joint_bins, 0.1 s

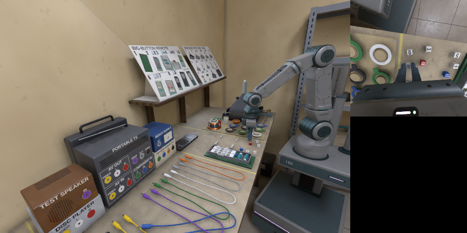R joints 42 3 1 124 0 53 22, 327 -236 26, -1 0 -100, 89 45 -1, 13. Torso joints 265. Base. Camera 1153 122 479, -60 -73 -33, -75 66 -9

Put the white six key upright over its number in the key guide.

128 127 128 126 128 131 128 27 128 128 128 128
